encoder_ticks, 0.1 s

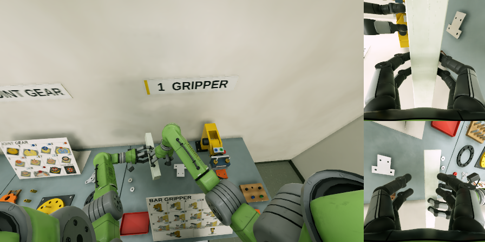R joints -31 -25 85 41 59 -117 -31, 403 95 1012, -9 33 -94, -24 91 35, 52, tips 18 -34 147, 18 34 147, -18 34 147, -18 -34 146. L joints 29 -17 66 23 107 -119 -72, 476 155 966, 24 -91 -34, -9 33 -94, 44, tips 18 30 146, 18 -30 146, -18 -30 146, -18 30 146. Torso joints 840. Base. Camera 111 -5 1684, 65 -6 -76, -9 -100 0
1694,1768,3020,2512,2717,715,1691,52,18,-34,147,18,34,147,-18,34,147,-18,-34,146,2378,1857,2798,2306,3264,696,1231,44,18,30,146,18,-30,146,-18,-30,146,-18,30,146,840,0,0,2048

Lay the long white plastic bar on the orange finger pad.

1662,1793,2992,2503,2698,751,1697,52,18,-34,147,18,34,147,-18,34,147,-18,-34,146,2378,1855,2801,2307,3265,695,1233,29,18,5,137,18,6,132,-18,7,131,-18,-5,132,840,0,0,2048
